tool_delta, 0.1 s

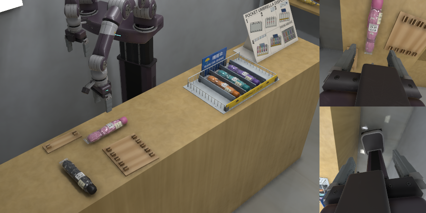R -423 1067 1750, -1 100 0, -88 0 47, 94. L -268 1145 1414, 0 100 0, 66 0 -75, 80. Base. Camera 2277, 0 63 77, 100 1 0

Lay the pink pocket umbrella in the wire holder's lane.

R509503503500499500500 L491500504500501500500 B536486500
